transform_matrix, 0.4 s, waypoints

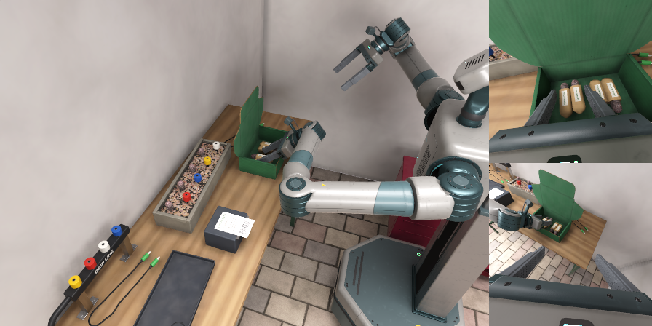R 467 -290 1105, 63 21 -74, 36 -93 5, 128. L 704 -11 845, 76 0 -65, -1 -100 0, 71. Base. Camera 383 1037 1769, 27 -70 -66, -94 -35 -1
right matrix: 0.682 0.365 0.634 0.467 0.301 -0.930 0.211 -0.290 0.666 0.047 -0.744 1.105; gripper: 0.128
left matrix: 0.653 -0.006 0.757 0.704 -0.003 -1.000 -0.005 -0.011 0.757 0.000 -0.653 0.845; gripper: 0.071
base: 0.000 0.000 0.000

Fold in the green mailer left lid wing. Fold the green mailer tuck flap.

right matrix: 0.670 0.385 0.634 0.473 0.313 -0.922 0.228 -0.288 0.673 0.046 -0.738 1.108; gripper: 0.122
left matrix: 0.658 -0.084 0.749 0.683 -0.074 -0.996 -0.047 -0.002 0.750 -0.024 -0.661 0.944; gripper: 0.068
